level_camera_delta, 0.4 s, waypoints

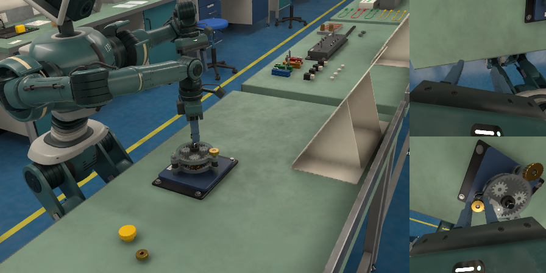R -64 575 1110, 1 100 0, 13 0 -99, 26. L -57 483 1426, 12 98 -17, -79 0 -61, 61. Base. Camera 669, -3 46 89, 100 6 0

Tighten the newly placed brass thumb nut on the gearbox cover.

R499501500501600500489 L500500500500501499500 B500500500
